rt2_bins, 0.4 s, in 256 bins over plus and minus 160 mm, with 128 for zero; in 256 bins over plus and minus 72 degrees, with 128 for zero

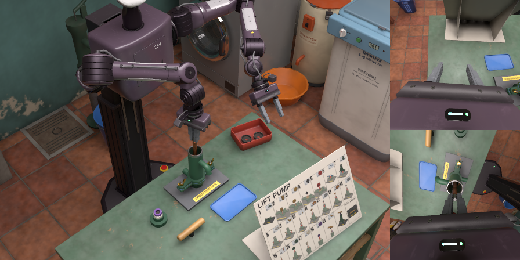R 432 -92 273, 0 0 -100, -98 -22 0, 9. L 553 236 211, 69 -19 -70, -27 -96 0, 57. Base. Camera 1274 -976 1547, -48 51 -71, 74 67 -3

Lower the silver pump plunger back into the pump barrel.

0 128 128 126 128 128 128 162 128 128 128 128 128 128 123 128 128 128
